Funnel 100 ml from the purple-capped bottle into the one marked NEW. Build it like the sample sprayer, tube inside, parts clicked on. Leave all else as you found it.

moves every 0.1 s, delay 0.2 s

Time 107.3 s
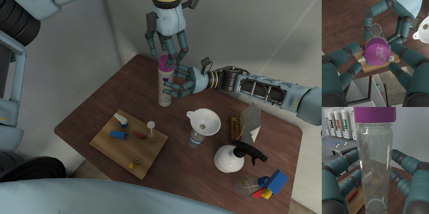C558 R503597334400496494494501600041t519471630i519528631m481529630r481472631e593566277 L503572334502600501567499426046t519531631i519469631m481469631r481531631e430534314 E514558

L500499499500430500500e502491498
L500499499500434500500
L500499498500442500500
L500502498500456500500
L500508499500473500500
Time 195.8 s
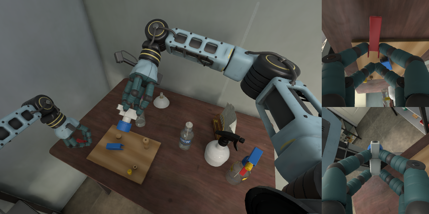C547 R479578317468555423453561564006t519489630i519511630m481513630r481487630e564556322 L421643330542590493534491594011t518511630i519484631m481494630r481504630e403571261 E477547

Ri503461471m502456460r502544460 Lt500471482i500544466m500539465r500461465
Ri503461471m502456460r502544460 Lt500473483i500543467m500538466r500462466
Ri503461471m502456460r502544460 Lt500478488i500538476m500533475r500468475
Ri503461471m502456460r502544460 Lt500483492i500530483m500526483r500475483
Ri503461471m502456460r502544460 Lt500488495i500524489m500519489r500481489
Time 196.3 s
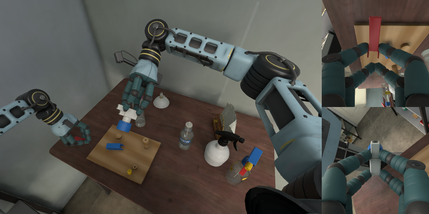C547 R479578318468555423453561564006t519489630i519511630m481513630r481487630e563556322 L423635328542590493534492594010t518511629i519484631m481495630r481504630e397566257 E477547

Ri503461471m502456460r502544460
Ri503461471m502456460r502544460
Ri503461471m502456460r502544460 L500500500
Ri503461471m502456460r502544460
Ri503461471m502456460r502544460
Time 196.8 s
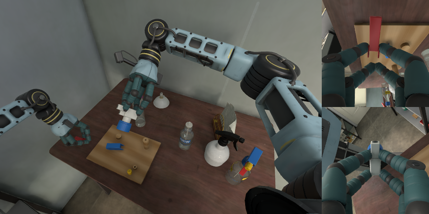C547 R479578317468556423453561564006t519489630i519511630m481513630r481487630e563556322 L423635328543590493534492594011t518511630i519484631m481494630r481505630e397566257 E477547

Ri503461471m502456460r502544460
Ri503461471m502456460r502544460
Ri503461471m502456459r502544459
R501501499i503461471m502456459r502544459 L501498499
R507519504498502506500i503461471m502456459r502544459 L504489498499499500500
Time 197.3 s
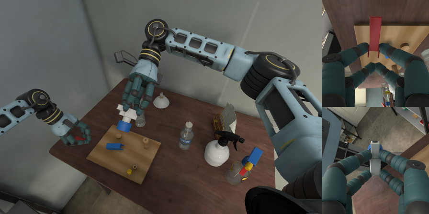C547 R479578317468556423453561564006t519489630i519511630m481513630r481487630e563556322 L423636328543590493534492594011t518511630i519484631m481494630r481505630e397566257 E477547

R515541511496504512500i503461471m502456459r502544459 L509475498497496500500
R516544512496505513500i503461471m502456459r502544459 L520459496492488499500
R513531508497504509500i503461471m502456459r502544459 L533445495487479498500
R506513503i503461471m502456459r502544459 L543437493480471497500t500484493i500528485m500524485r500476485
Ri503461471m502456459r502544459 L547434491475465497500t500481490i500533481m500528481r500472480
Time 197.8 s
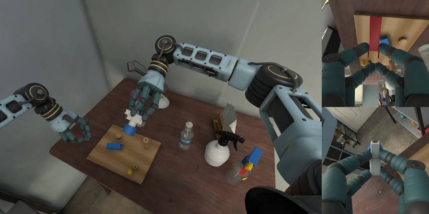C547 R483588320460549422449559563006t519489630i519511630m481513630r481487630e568562320 L426628328543590492527496596011t518511630i519484631m481494630r481505630e396564257 E477547

Ri503461471m502456459r502544459 L549433491471462497500t500478488i500537477m500532476r500468476
Ri503461471m502456459r502544459 L551434491469460497500t500475485i500540472m500535471r500465471
Ri503461471m502456459r502544459 L553434492468461498500t500473483i500543467m500538467r500462466
Ri503461471m502456459r502544459 L554436491467462499500t501472482i500544465m500539465r500461464
Ri503461471m502456459r502544459 L557439491469466500500e521471514
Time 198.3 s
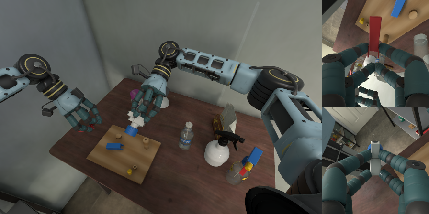C547 R483590321458547423449558563006t519489630i519511630m481513630r481487630e570564320 L445602325552584485480529594010t518511630i519484631m481495630r481504630e396554258 E477547

Ri503461471m502456459r502544459 L559444490472470500500
Ri503461471m502456459r502544459 L556465492479479500500
Ri503461471m502456459r502544459 L548489493487487499500
Ri503461471m502456459r502544459 L533505495
Ri503461471m502456459r502544459 Lt499474484i500544467m500538467r500462466
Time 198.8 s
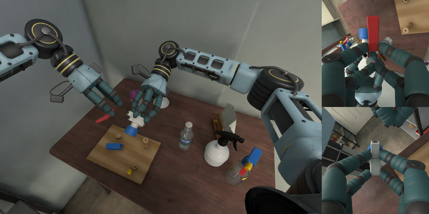C547 R483590321458547423449558563006t519489630i519511630m481513630r481487630e570564320 L468581322559577478446558561010t519510629i519484631m481495629r481504630e403543263 E477547

Ri503461471m502456459r502544459 Lt499476487i500541471m500535472r500465471
Ri503461471m502456459r502544459 Lt499481491i500534479m500529480r500471479
Ri503461471m502456459r502544459 L500500498500500500500t500487495i500527486m500521487r500479487
Ri503462471m502456459r502544459 Lt500488495i500524488m500519489r500481488
Ri503462471m502456459r502544459
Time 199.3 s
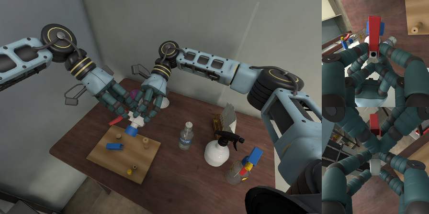C547 R483590321458547423449558563006t519489630i519511630m481513630r481487630e570564320 L474583322561576478445561557011t518511630i519484631m481495630r481504630e406543265 E477547

Ri503461471m502456459r502544459
R499499498i503461471m502456459r502544459
R498499498i503461471m502456459r502544459
Ri503462471m502456459r502544459
R499500498i503462471m502456459r502544459
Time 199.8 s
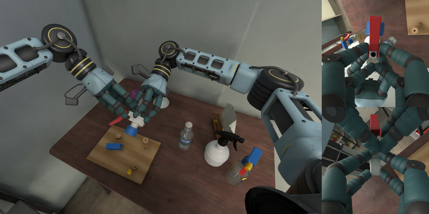C547 R483590321458547423449558563006t519489630i519511630m481513630r481487630e570564320 L474583322561576477445561557011t519512630i519484631m481495630r481505630e406543265 E477547

Ri503462471m502456459r502544459 L500499499
Ri503461471m502456459r502544459
Ri503461471m502456459r502544459
Rt498523488i503462471m502456459r502544459 L500500498501500499500
Ri503462471m502456459r502544459 L500500498503501498500
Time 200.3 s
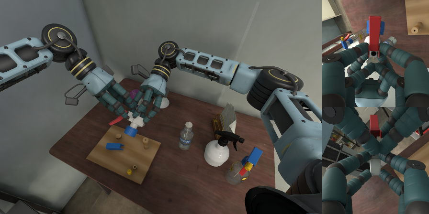C547 R483590321458547423449558563006t519489630i519511630m481513630r481487630e569564320 L474583322561576477445561557011t519512630i519484631m481495630r481505630e406543265 E477547

Ri503462471m502456459r502544459 L501501498504502497500
Ri503462471m502456459r502544459 L502501498504502497500
Ri503462471m502456459r502544459 L502502498
Ri503462471m502456459r502544459 L502502498
Rt499523488i503462471m502456459r502544459 L503502498
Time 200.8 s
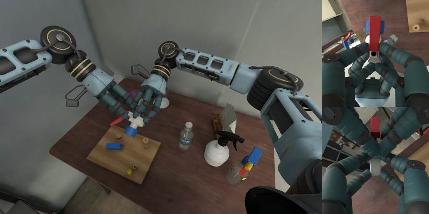C547 R483590321458547423449558563006t518489630i519511630m481513630r481487630e569564320 L475583322563575479448560560011t519512630i519484631m481495630r481505630e405544264 E477547

Ri503462471m502456459r502544459 L504503498
Ri503462471m502456459r502544459 L504503498
Ri503462471m502456459r502544459
Ri503462471m502456459r502544459
Ri503462471m502456459r502544459
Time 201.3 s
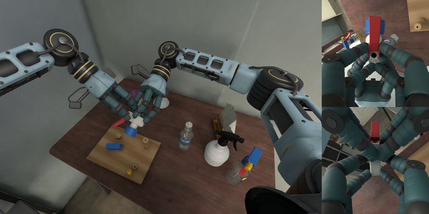C547 R483590321458547423449558563006t518489630i519511630m481513630r481487630e569564320 L476585321563575479448560561011t519512630i519484631m481495630r481505630e405545265 E477547

Ri503462471m502456459r502544459
Ri503462471m502456459r502544459
Ri503462471m502456459r502544459 L500500499
Ri503462471m502456459r502544459
Ri503462471m502456459r502544459
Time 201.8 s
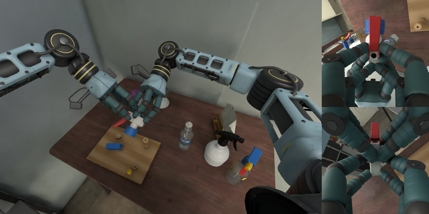C547 R483590321458547423449558563006t518489630i519511630m481513630r481487630e569564320 L476585321563575480448560561011t519512630i519484631m481495630r481505630e405545265 E477547

Ri503462471m502456459r502544459 L502501498
Ri503462471m502456459r502544459 L503503498t500486494i501526486m500521487r500479487
Ri503462471m502456459r502544459 L505504498t500483492i501531483m500526483r500474483
Ri503462471m502456459r502544459 L505505498t500479489i501535478m500530478r500470478
Ri503462471m502456459r502544459 L505505498t500476487i501538474m500533474r500467474
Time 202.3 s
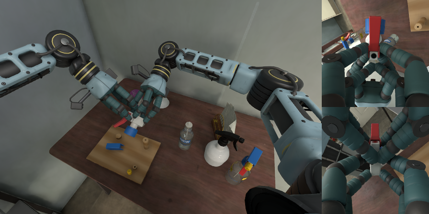C547 R483590321458547423449558563006t518489630i519511630m481513630r481487630e569564320 L477585321563575480448560561011t519512630i519484630m481495630r481505630e405545265 E477547

Ri503462471m502456459r502544459 L505505498t500474484i501541469m500536469r500464469
Ri503462471m502456459r502544459 L505504498t500471482i501544465m500539465r500462465
Ri503462471m502456459r502544459 Li501544465
Ri503462471m502456459r502544459 Li501544465
Ri503462471m502456459r502544459 Lt499472483i501544465
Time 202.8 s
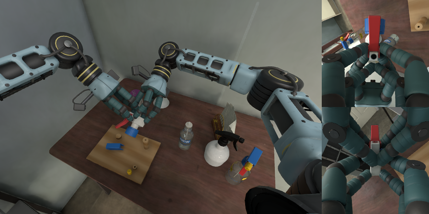C547 R483591321458547423449559563006t518489630i519511630m481513630r481487630e570565320 L478586322563575480448560561010t519511630i519485630m481495630r481504629e406545265 E477547

Ri503462471m502456459r502544459
Ri503462471m502456459r502544459
Ri503462471m502456459r502544459 L501501498
Ri503462471m502456459r502544459 L500500498
Ri503462471m502456459r502544459 L498498498
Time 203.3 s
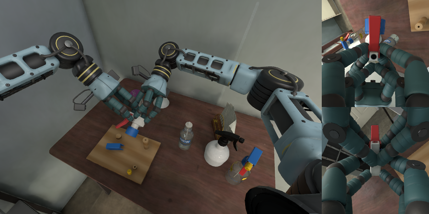C547 R483591321458548423449559563006t518489630i519511630m481513630r481487630e570565320 L478586322563575480448560561010t518511630i519485630m481495630r481504629e406545265 E477547

Ri503462471m502456459r502544459 L497497498
Ri503462471m502456459r502544459 L497497498
Ri503462471m502456459r502544459 L497497498
Ri503462471m502456459r502544459 Lt500475486i501540471m500535471r500466472
Ri503462471m502456459r502544459 Lt500480490i501534478m500530478r500471479
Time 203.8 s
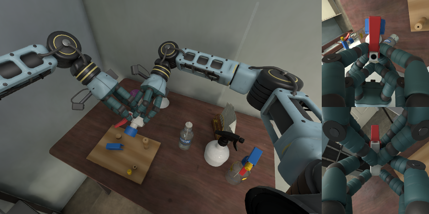C547 R483590321458547423449558563006t518489630i519511630m481513630r481487630e569565320 L477586321563575480448560561010t518511630i519485630m481495630r481504629e405545265 E477547

Ri503462471m502456459r502544459 Lt500477488i501538474m500533474r500468475
Ri503462471m502456459r502544459 Lt500474485i501541470m500536470r500465470
Ri503462471m502456459r502544459 Lt500471482i501544465m500539465r500462465
Ri503462471m502456459r502544459 Li501544465
Ri503462471m502456459r502544459 Lt500482491i501530483m500527482r500474482
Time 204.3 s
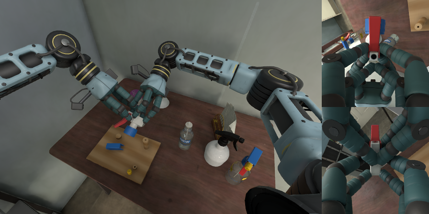C547 R483590321458547423449558563006t518489630i519511630m481513630r481487630e569564320 L477585321563575480448560561010t518511630i519485630m481495630r481504629e405545265 E477547

Ri503462471m502456459r502544459 Lt500497499i500506498m500505498r500495498
Ri503462471m502456459r502544459 Lt500502500i500498500m500498500r500502500
Ri503462471m502456459r502544459 Lt500504500i500496500m500497500r500504500
Ri503462471m502456459r502544459 Lt500507500i500493500m500490500r500512501
Ri503462471m502456459r502544459 Lt500508500i500492500m500490500r500514501
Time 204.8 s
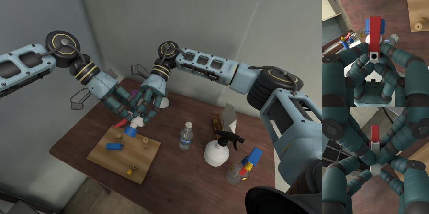C547 R483590321458547423449558563006t518489630i519511630m481513630r481487630e569565320 L477585321563575480448560561015t518514631i519483631m481492631r481505629e405545265 E477547

Ri503462471m502456459r502544459 Lt500504500i500497500m500489500r500516502
Ri503461471m502456459r502544459 Li500502500m500489501r500518503
Ri503461471m502456459r502544459 Lm500488502r500519504
Ri503461471m502456459r502544459 Lm500487503r500521504
Ri503461471m502456459r502544459 Lt500500501m500486504r500522505
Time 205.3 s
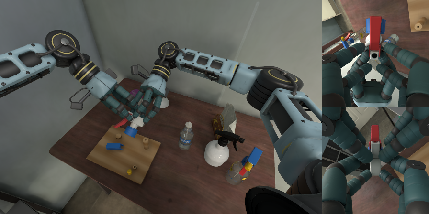C547 R483590321458547423449558563006t518489630i519511630m481513630r481487630e569565320 L476585321563575480448560561026t518521630i519478631m481487628r481510627e405545265 E477547

Ri503461471m502456459r502544459 Lm500485504r500524505
Ri503461471m502456459r502544459 Lm500483504r500525505
Ri503461471m502456459r502544459 Lm500482504r500527505
Ri503461471m502456459r502544459 L499500499m500481504r500528506
R508494498505501498500i503461471m502456459r502544459 L492493500500500501500m500480504r500530506
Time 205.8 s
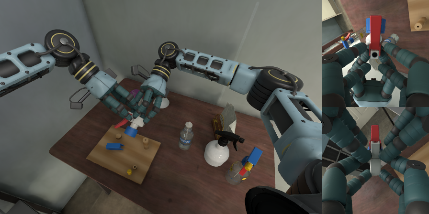C547 R483591321458547423449558563006t518489630i519511630m481513630r481487630e569565320 L476585321563575480448560561025t518521631i519480631m481485629r481513628e405545265 E477547

R519490497510503494500i503461471m502456459r502544459 L482486502500500502500i500499501m500479504r500532505
R532486499519506489500i503461471m502456459r502544459 L479505496500498508500m500481503r500531504
R541487502526508485500i503462471m502456459r502544459 L483535487501496515500m500498500r500509500
R545488507530510482500i503462471m502456459r502544459 L492564478503494523500m500510499r500487499
R546488512532512481500i503462471m502456459r502544459e536470482 L498579474505492529500m500512498r500481498
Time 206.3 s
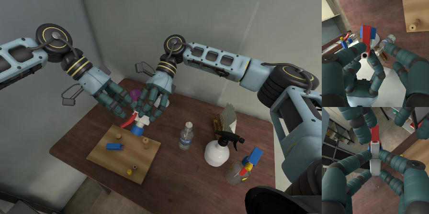C547 R489588321459559431456554572006t518489630i519511630m481513630r481487630e575561318 L471584322560578480445558560025t518521631i519479631m481466633r481541634e404544264 E477547

R547486517533513481500i503462471m502456459r502544459 L503584472506491532500m500509498r500484498
R549482520534513481500i503462471m502456459r502544459 L505585472507490534500m500505499
R552476520534513482500i503462471m502456459r502544459 L506585473507491532500e532492519
R555469520533514483500i503462471m502456459r502544459 L505585474508491529500
R551466515529512486500i503462471m502456459r502544459 L503576479507493522500
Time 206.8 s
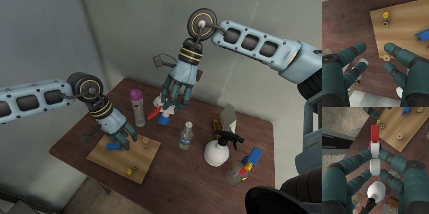C547 R508583328470591471480524595006t518489630i519511630m481513630r481487630e590551311 L470616313526596491421527555026t518521631i519479632m481478631r481522632e404542263 E477547

R544468510523510489500i503462471m502456459r502544459 L502564484505495515500
R529476504514506492500i503462471m502456459r502544459 L501542491
R515486501i503462471m502456459r502544459 L500523495
Ri503462471m502456459r502544459
R501498499501500499500i503462471m502456459r502544459
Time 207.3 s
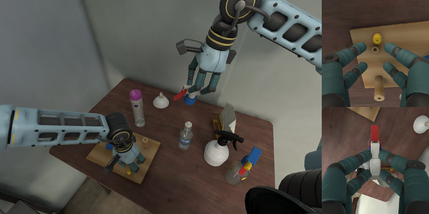C547 R526572334483598507496492600006t518489630i519511630m481513630r481487630e600546303 L471643306501600499413502549026t518521631i519479632m481479631r481521631e416544271 E477547

Ri503462471m502456459r502544459
Ri503462471m502456459r502544459
Ri503462471m502456459r502544459
Ri503462471m502456459r502544459 L499501499500500501500
Ri503462471m502456459r502544459 L499506500
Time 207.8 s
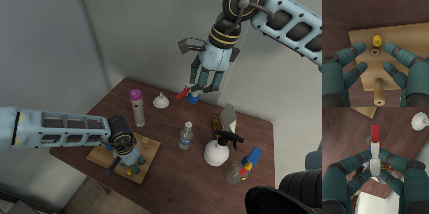C547 R527572334485598508496491600006t518489630i519511630m481513630r481487630e600546302 L471644306501600499413501549026t518521631i519479632m481479631r481521631e417545272 E477547

Ri503462471m502456459r502544459 L499512500
Ri503462471m502456459r502544459 L499516500
Ri503462471m502456459r502544459 L499516500
Ri503462471m502456459r502544459 L499514499
Ri503462471m502456459r502544459 L499510499
